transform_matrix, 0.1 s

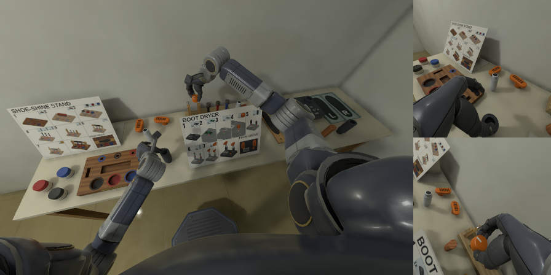R 633 -86 301, -1 0 -100, 88 48 -1, 27, tips 14 26 124, 23 68 125, 6 68 125, -10 43 56, -22 41 51. L 477 145 172, 53 -31 -79, -50 -87 0, 68, tips 15 -5 124, 24 -88 125, 6 -89 125, -10 -40 66, -21 -39 59. Base. Camera 103 -17 743, 54 -13 -83, -23 -97 0
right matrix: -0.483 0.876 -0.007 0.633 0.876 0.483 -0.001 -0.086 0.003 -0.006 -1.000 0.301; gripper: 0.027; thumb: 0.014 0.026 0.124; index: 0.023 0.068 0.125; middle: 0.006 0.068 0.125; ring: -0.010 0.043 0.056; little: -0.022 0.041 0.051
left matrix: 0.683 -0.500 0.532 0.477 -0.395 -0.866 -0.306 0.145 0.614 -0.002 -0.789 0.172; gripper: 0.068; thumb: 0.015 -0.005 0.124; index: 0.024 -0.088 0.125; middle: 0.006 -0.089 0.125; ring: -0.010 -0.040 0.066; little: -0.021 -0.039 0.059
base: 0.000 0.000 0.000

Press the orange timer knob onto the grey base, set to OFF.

right matrix: -0.483 0.876 -0.007 0.634 0.876 0.483 -0.002 -0.085 0.002 -0.007 -1.000 0.301; gripper: 0.012; thumb: 0.017 0.062 0.109; index: 0.022 0.049 0.118; middle: 0.005 0.049 0.117; ring: -0.011 0.043 0.056; little: -0.021 0.041 0.052
left matrix: 0.703 -0.500 0.506 0.459 -0.408 -0.866 -0.290 0.139 0.583 -0.002 -0.812 0.131; ring: -0.010 -0.040 0.065
